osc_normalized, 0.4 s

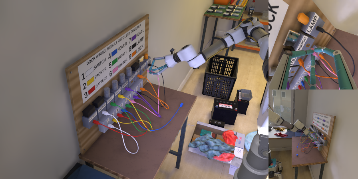R 655 -446 210, 77 -10 -63, -63 8 -77, 6, tips 0 -5 197, 10 4 200, -11 5 199. Base. Camera 269 869 1025, 29 -76 -58, -93 -36 0

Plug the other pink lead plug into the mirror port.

[0.012, 0.001, -0.002, 0.000, 0.000, 0.000, 0.80, 0.000, 0.000, 0.000, 0.000, 0.000, 0.000, 0.000, 0.000, 0.000, 0.000, 0.000, 0.000]
